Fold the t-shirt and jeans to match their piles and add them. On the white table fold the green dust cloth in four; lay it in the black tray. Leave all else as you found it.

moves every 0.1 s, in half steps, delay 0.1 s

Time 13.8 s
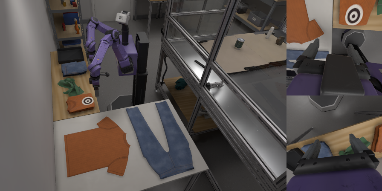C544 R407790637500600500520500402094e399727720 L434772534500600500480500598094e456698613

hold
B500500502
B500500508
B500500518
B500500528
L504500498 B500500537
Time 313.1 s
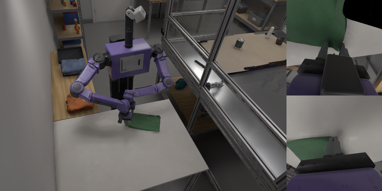C544 R495823497515599497402516515002e407746508 L498828530504600500401504512038e571771568

L499510502
L499508502
hold
L500504500500500500494
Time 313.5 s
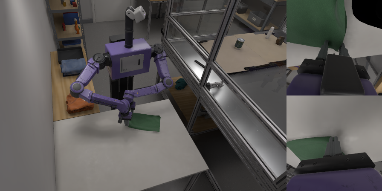C544 R495823497515599497402516515002e407746508 L498829530504600500401504512038e570772568

L503504500
L506504499500500500490
L508504499
L510502500500500497495
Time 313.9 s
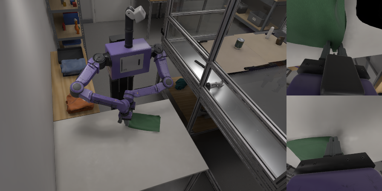C544 R495823497516599497402516515002e407746508 L498829530503600500401503512027e571772568

L511502498
L510502500499500494494
L510502500e500504503
L508502499499500494500
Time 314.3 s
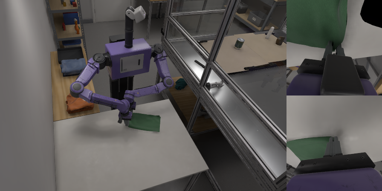C544 R495823497515599497402516515002e407746508 L499829530505600499401505511017e571771568

hold
L506504499
hold
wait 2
L506504499500500497495
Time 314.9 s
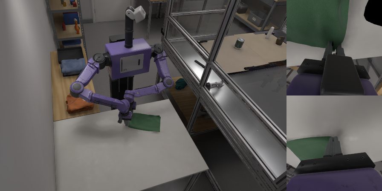C544 R495823497516599497402516515002e407746508 L500829530507600499401507512017e571772568

L507504500499500494492
L508502499
L508502499500500493497
L510502500
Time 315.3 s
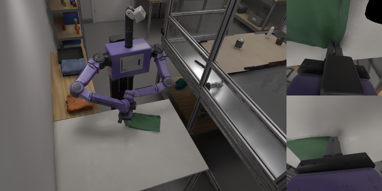C544 R495823497515599497402516515002e407746508 L501829529508600499401509511006e571771568

L510502500
L508500499
L508500499
hold
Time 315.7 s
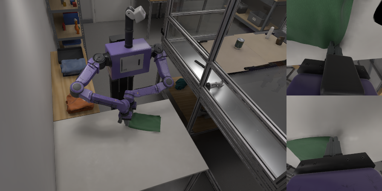C544 R495823497515599497402516515002e407746508 L502829529510599499401510512006e571771568

L503498500
hold
hold
L500498500
hold
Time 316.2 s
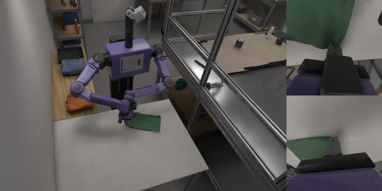C544 R495823497515599497402516515002e407746508 L503828529510599499401511512006e572770568

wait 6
L503492500
L504484501
L507472500e510490497
L507468500e511488498
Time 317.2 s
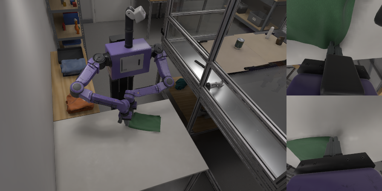C544 R495823497515599497402516515002e407746508 L503827529510599499401511511006e572769567

R500500500 L508468499e510488497
L508472499
L506482499
hold
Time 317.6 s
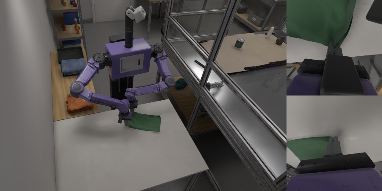C544 R495823497515599497402516515002e407746508 L504822529510599499401510511006e574767567

hold
hold
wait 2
L496506502500500503500
L490514503499500504500
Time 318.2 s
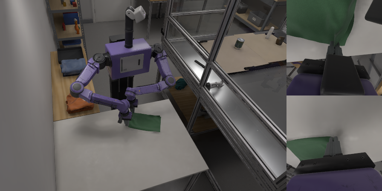C544 R495823497515599497402516515002e407746508 L505821529510599499401511511006e574767567

L486522505500500507500
L485526507501500508500
L486526505501500508500e497526515
L488524503501500508512
